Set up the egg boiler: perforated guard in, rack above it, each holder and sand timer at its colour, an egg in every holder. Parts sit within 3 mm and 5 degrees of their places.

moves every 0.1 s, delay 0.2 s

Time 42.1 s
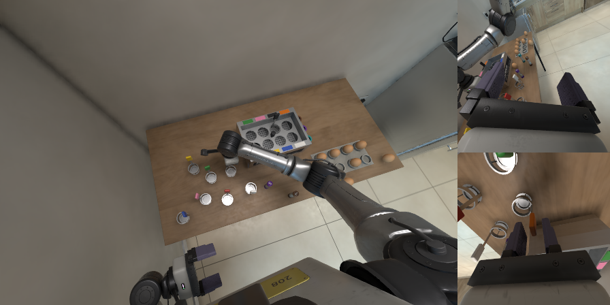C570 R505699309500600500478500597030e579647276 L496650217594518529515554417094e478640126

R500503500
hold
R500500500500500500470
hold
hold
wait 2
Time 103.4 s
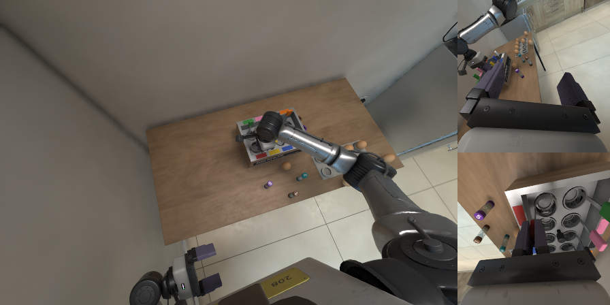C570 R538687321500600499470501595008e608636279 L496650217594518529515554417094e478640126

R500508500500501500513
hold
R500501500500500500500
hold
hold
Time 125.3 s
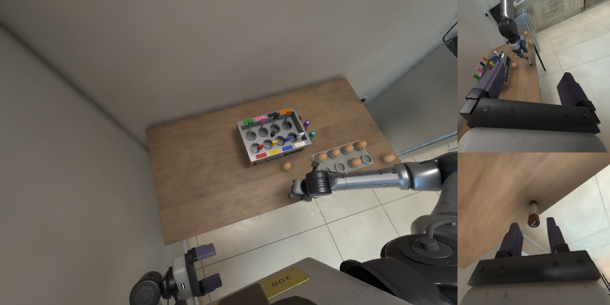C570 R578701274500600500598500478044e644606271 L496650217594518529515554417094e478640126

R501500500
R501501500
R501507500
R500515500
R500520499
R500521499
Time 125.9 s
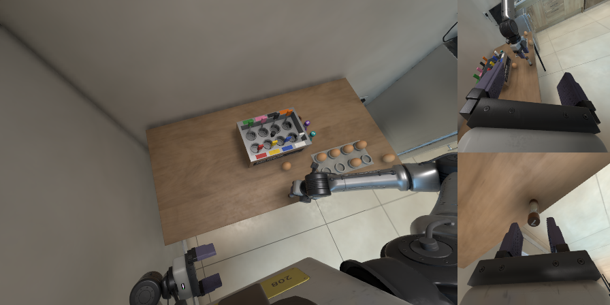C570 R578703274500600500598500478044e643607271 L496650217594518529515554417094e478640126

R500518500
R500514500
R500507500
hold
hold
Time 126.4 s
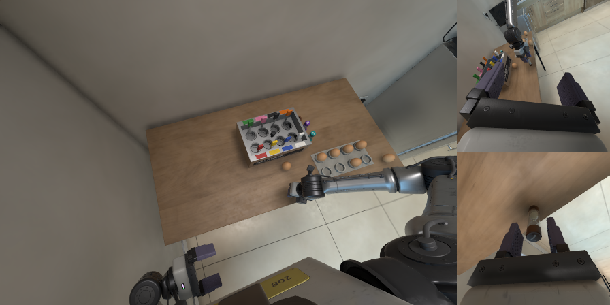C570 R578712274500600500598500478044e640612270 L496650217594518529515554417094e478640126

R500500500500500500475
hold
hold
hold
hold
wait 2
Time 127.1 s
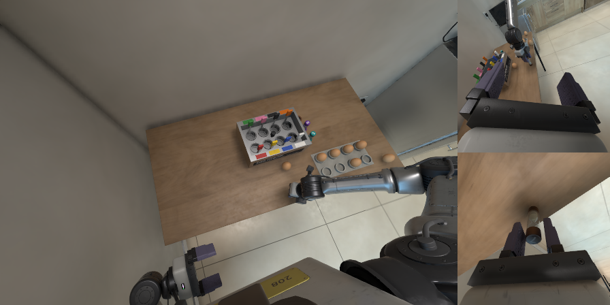C570 R578712274500600500598500478026e640612270 L496650217594518529515554417094e478640126

hold
hold
R500500500500500500495
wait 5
R500490501
R500478502
R502465507
R503457513
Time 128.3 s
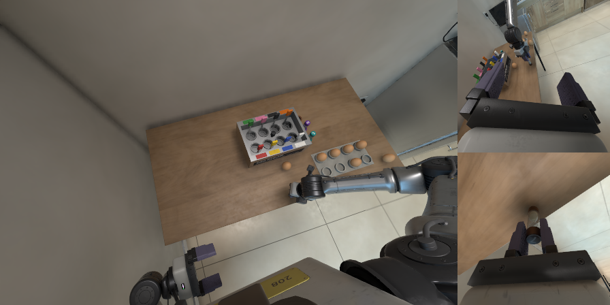C570 R578708274500600500598500478023e642610271 L496650217594518529515554417094e478640126

R504453522500502500500
R505454530500504500500
R506458537500508500500
R506462542500512500500
R507466546500515500500
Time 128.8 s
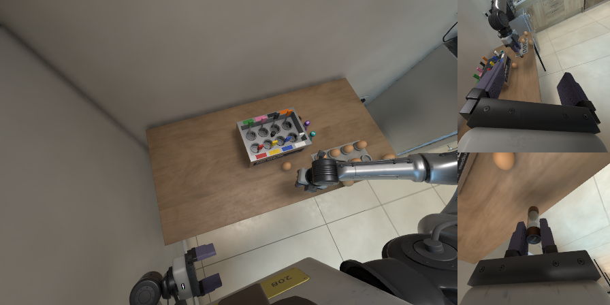C570 R581685286500600500596500472023e647594273 L496650217594518529515554417094e478640126

R508470549500517500500
R509473551500519500500
R508475552500520500500
R508478552500520500500
R509480553500521500500
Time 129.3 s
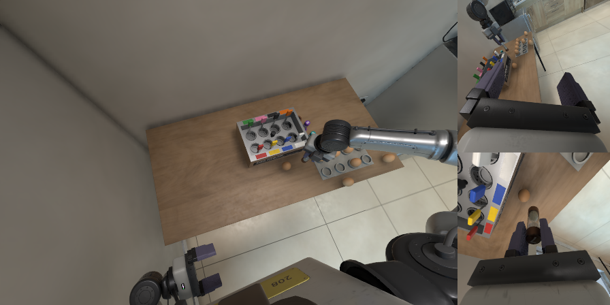C570 R585669311500600500583500444023e648587275 L496650217594518529515554417094e478640126

R509482554501521500500
R509485554501521500500
R509490555500521500500
R509494555500521500500
R509501553501520500500e477514522
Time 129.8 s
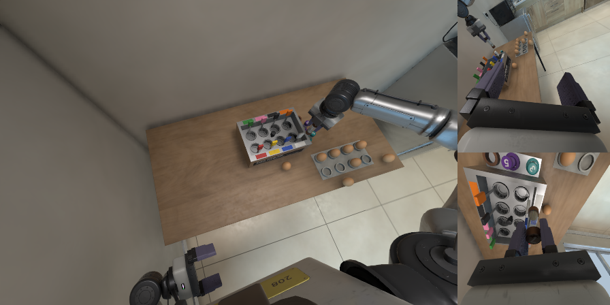C570 R589661339500600499556500417023e642590282 L496650217594518529515554417094e478640126

R508509550501517499500e474514523
R507518543501512499500
R506527537501508500500
R505536529501505500500
R504543522
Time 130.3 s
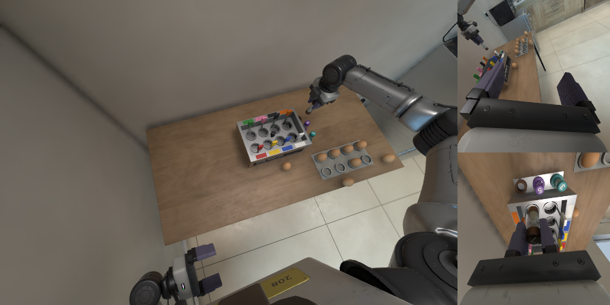C570 R593667363499600499532500405023e629599293 L496650217594518529515554417094e478640126

R503548514
R502548508
R501539504
R500528501
R501515500500500499500
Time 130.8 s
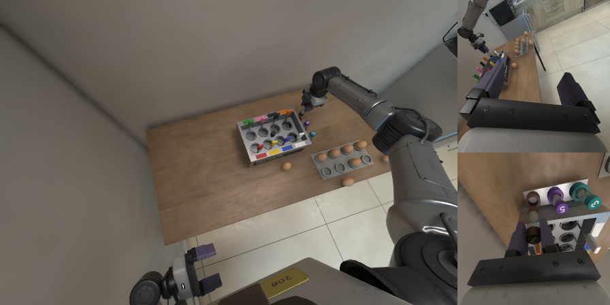C570 R594688371499600500530500405023e614610298 L496650217594518529515554417094e478640126

R501506499
hold
hold
R500501500
R500503501500500499500
R499505501
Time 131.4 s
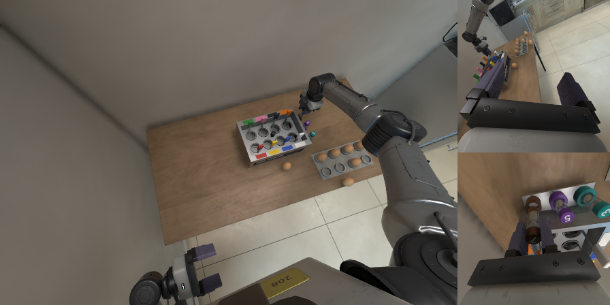C570 R594693371500600500530500405023e611612299 L496650217594518529515554417094e478640126

R499505500
R500506500
R501506500
R499506500
R500505500
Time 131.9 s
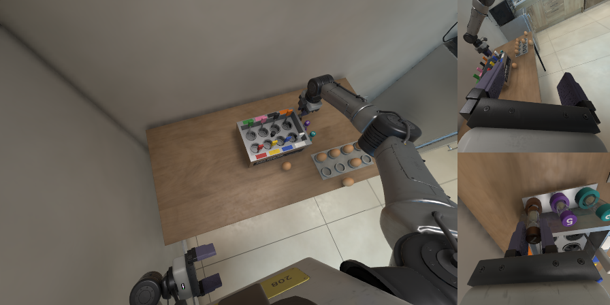C570 R594695371501600500530499405023e609613299 L496650217594518529515554417094e478640126

R500506500
R500505500
R500506500
R500506500
R500506500
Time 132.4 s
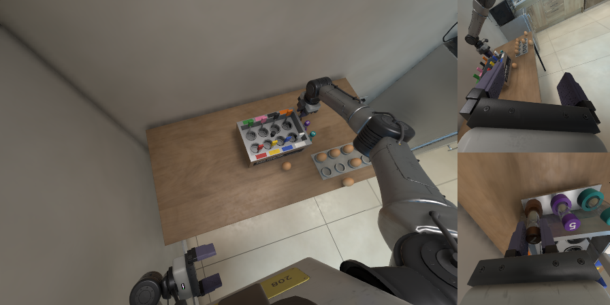C570 R594698371501600500530499405023e607615299 L496650217594518529515554417094e478640126

R500505500
R500505500
R500506500
R500505500500500500513
hold
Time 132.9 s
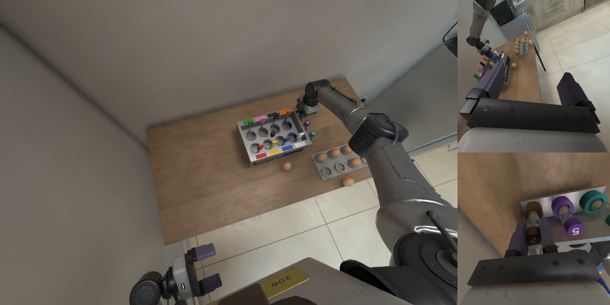C570 R594701371501600500530499404023e604616300 L496650217594518529515554417094e478640126

hold
hold
hold
hold
hold
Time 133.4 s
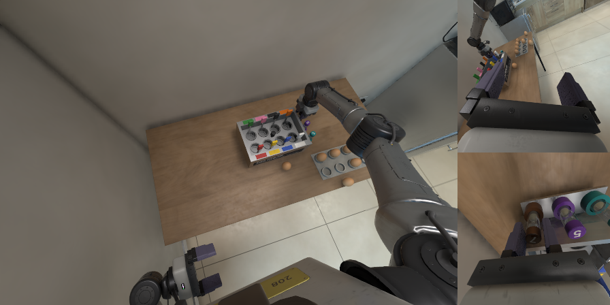C570 R594702371501600500530499405036e604617300 L496650217594518529515554417094e478640126

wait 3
R500489500
R501478499500500500522
R506474496
R511479491e529485492
R522487481500500499500
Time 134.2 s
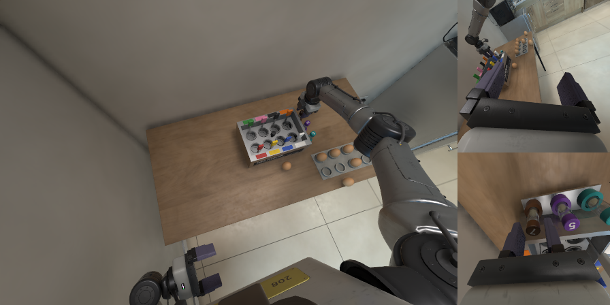C570 R595695370501600500530500405036e611613298 L496650217594518529515554417094e478640126

R533494473
R541501466501500497500
R543505464501500496500
R544508464501500495500
R545509464501500495500
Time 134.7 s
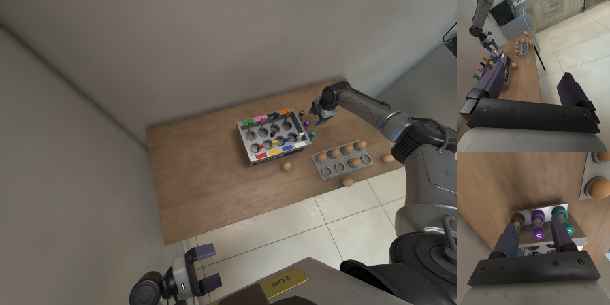C570 R611692357505600501530500405058e630606288 L496650217594518529515554417094e478640126

R545511464502500495500
R545512464502500495500
R545512464501500495500
R544512464501500495500
R544512464502500495500
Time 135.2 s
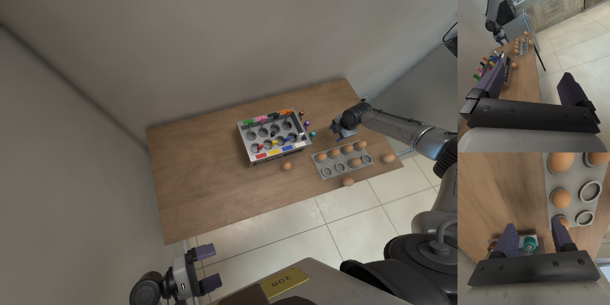C570 R635698338514599504530500405058e644599276 L496650217594518529515554417094e478640126

R544513464502500495500
R543512465501500495500
R540511468501500496500
R532509474
R523507481
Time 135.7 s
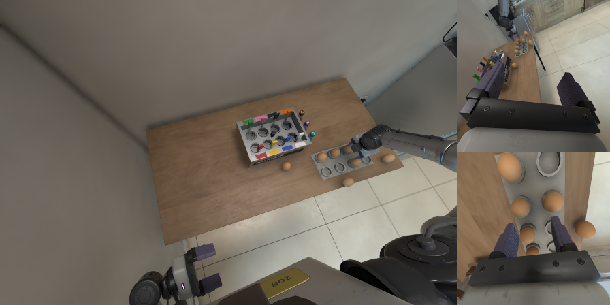C570 R657704320522597507530500405058e650593269 L496650217594518529515554417094e478640126

R513503490
hold
hold
hold
hold
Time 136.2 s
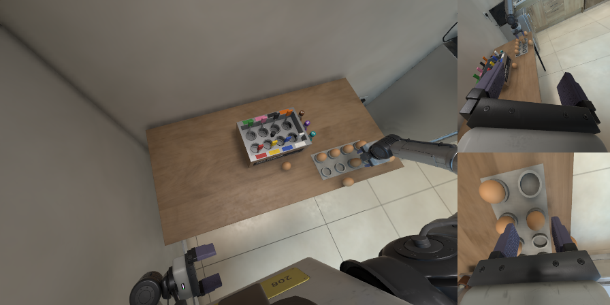C570 R664706315523597507530500405058e651592267 L496650217594518529515554417094e478640126

hold
R499501500
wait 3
R501512500
R501524500
R499529499e488526505
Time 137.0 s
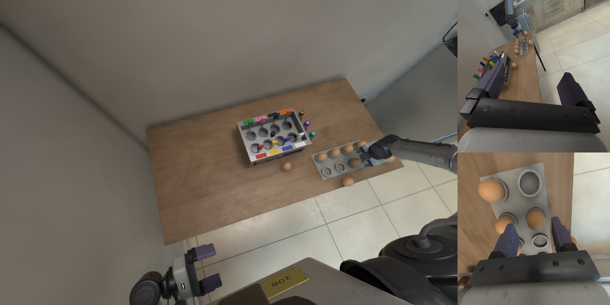C570 R664706315523597507530500405058e650594267 L496650217594518529515554417094e478640126

R499523499
R501512501
R501504500
hold
R500500500500500500476
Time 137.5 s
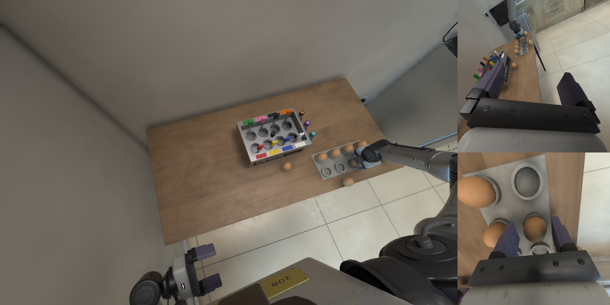C570 R664717315523597507530500405058e646603268 L496650217594518529515554417094e478640126

hold
hold
R500500500
hold
hold
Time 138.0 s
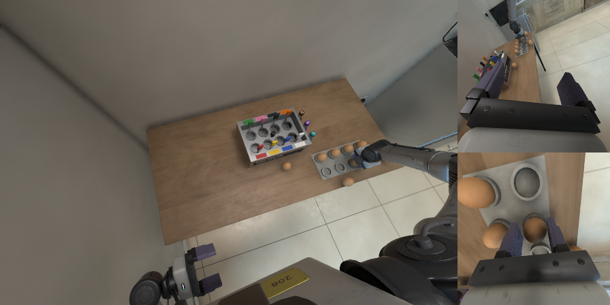C570 R664717315523597507530500405039e646603268 L496650217594518529515554417094e478640126

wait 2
R499490500
R497479501
R492467503
R484461504500499500500
R473459506500497500500
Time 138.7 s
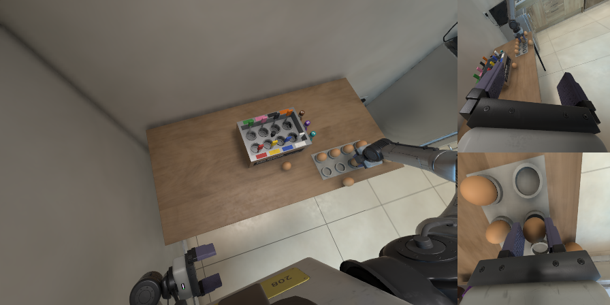C570 R663712315523597507530500405038e649596268 L496650217594518529515554417094e478640126

R464460508500495500500
R457464510500492500500
R454469510499488501500
R451473511499483501500
R450476512500480500500
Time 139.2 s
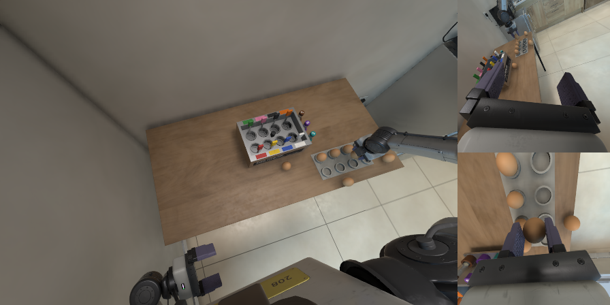C570 R646692319523597510538500408038e653581267 L496650217594518529515554417094e478640126

R448478512500478500500
R447481512500478500500
R447482512500478500500
R446484513500477501500
R446484513500477501500
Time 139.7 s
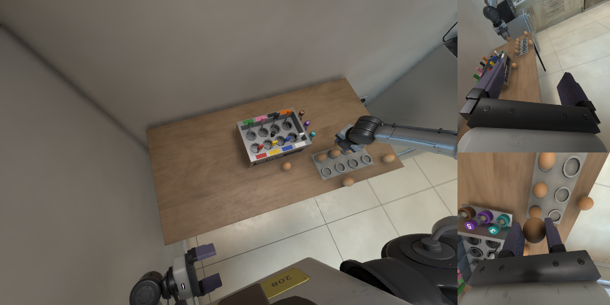C570 R619680324518597517569500428038e652583270 L496650217594518529515554417094e478640126

R446485512500477500500
R445485512500477500500
R445485512500477500500
R445485512500477500500
R445486512500477500500e478517522
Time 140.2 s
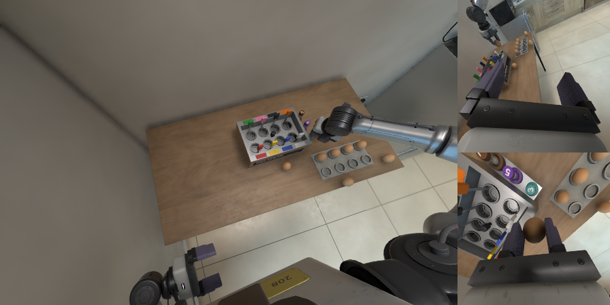C570 R591672331509597522593500462038e645593277 L496650217594518529515554417094e478640126

R445487512500477500500e475517523
R445487512500477501500
R445489511500477501500
R445491512500478500500
R444495512500482500500
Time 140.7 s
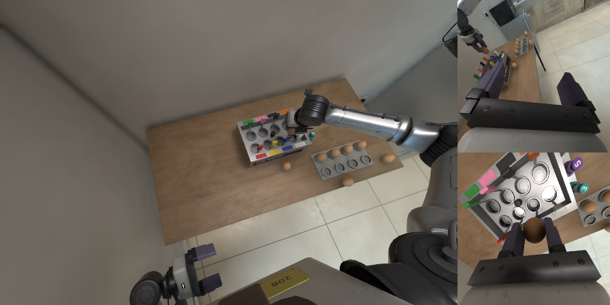C570 R563665337499597524600500503038e631602289 L496650217594518529515554417094e478640126

R445499512500486500500
R453506510501491500500
R462513508501495500500
R477518504
R489518502
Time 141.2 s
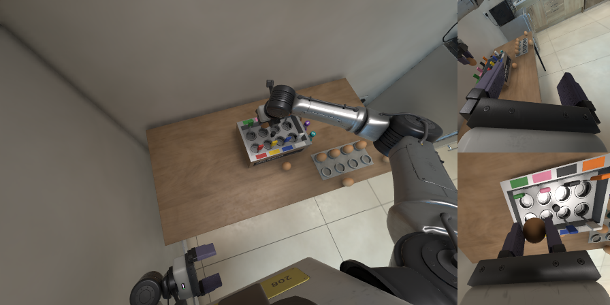C570 R536665342493597523596500529038e612611299 L496650217594518529515554417094e478640126

R498512501
R500505500
hold
hold
hold
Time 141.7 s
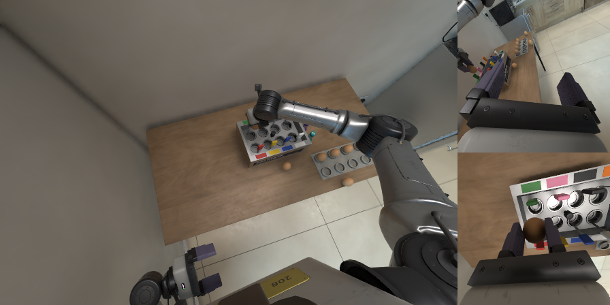C570 R531671343493597524595500530038e608614299 L496650217594518529515554417094e478640126

hold
R501499500
hold
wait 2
R500509501
R500519501
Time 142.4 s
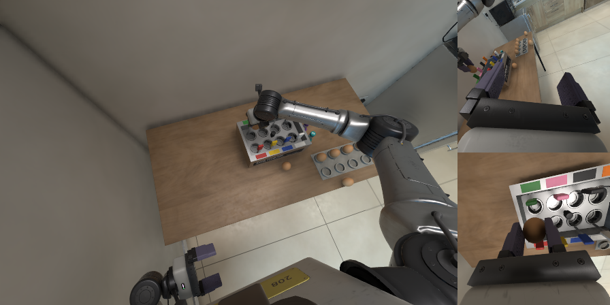C570 R532670343493597524595500530038e609614299 L496650217594518529515554417094e478640126

R499532501
R499540502
R498547504
R498547506500500500500
R498540506
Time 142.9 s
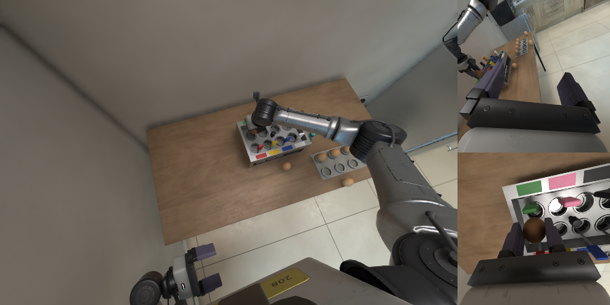C570 R531687344493597523595500530038e604620297 L496650217594518529515554417094e478640126

R498531505
R499521502
R500514500
R500509500
R500508500
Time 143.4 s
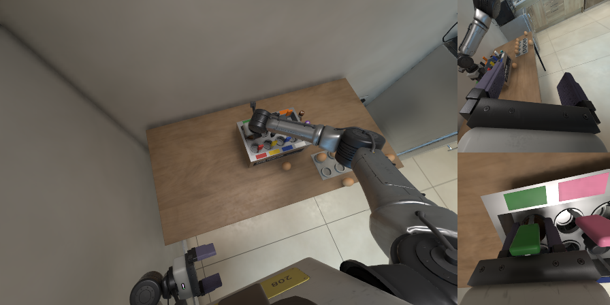C570 R530703346493597523596500530038e598626295 L496650217594518529515554417094e478640126

hold
R500502500500500500510
R500500501500500500508
hold
R500499500
